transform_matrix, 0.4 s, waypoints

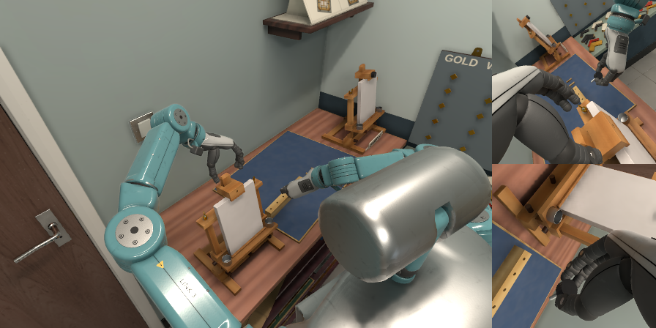R 504 -161 1022, 70 -34 -63, 24 94 -24, 17, tips 15 29 124, 24 61 126, 6 62 125. L 542 54 1171, -17 -5 -98, -22 98 -1, 66, tips 15 -6 124, 24 -87 125, 6 -87 125. Base. Camera -17 299 1696, 68 -37 -64, -52 -85 -6
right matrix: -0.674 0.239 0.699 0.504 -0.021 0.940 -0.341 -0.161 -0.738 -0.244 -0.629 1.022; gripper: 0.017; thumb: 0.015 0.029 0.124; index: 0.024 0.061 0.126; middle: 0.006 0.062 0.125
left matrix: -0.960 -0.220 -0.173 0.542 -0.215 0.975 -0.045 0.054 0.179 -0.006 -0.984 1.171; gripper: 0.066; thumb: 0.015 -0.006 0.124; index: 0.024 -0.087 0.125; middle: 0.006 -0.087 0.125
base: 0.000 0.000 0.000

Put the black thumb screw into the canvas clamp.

right matrix: -0.527 -0.091 0.845 0.479 -0.419 0.893 -0.165 -0.107 -0.740 -0.441 -0.508 1.063; gripper: 0.003; thumb: 0.018 0.043 0.120; index: 0.022 0.052 0.123; middle: 0.006 0.058 0.123
left matrix: -0.960 -0.222 -0.172 0.542 -0.218 0.975 -0.041 0.054 0.177 -0.002 -0.984 1.172; gripper: 0.065; thumb: 0.015 -0.007 0.124; middle: 0.006 -0.088 0.125
